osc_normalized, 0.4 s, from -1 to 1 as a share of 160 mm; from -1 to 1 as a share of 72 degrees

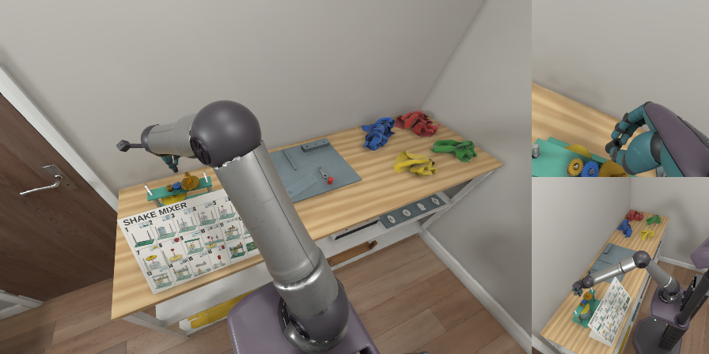R 659 234 263, 3 8 -100, 98 -19 1, 9, tips 15 35 124, 24 59 125, 6 59 125, -10 43 56, -22 42 51. Base. Camera 15 126 833, 61 -25 -75, -37 -93 0

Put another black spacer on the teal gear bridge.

[-0.083, 0.442, 0.046, 0.001, -0.001, 0.145, 1.00, 0.000, 0.000, 0.000, 0.000, 0.000, 0.000, 0.000, 0.000, 0.000, 0.000, 0.000, 0.000, 0.000, 0.000, 0.000, 0.000, 0.000, 0.000]
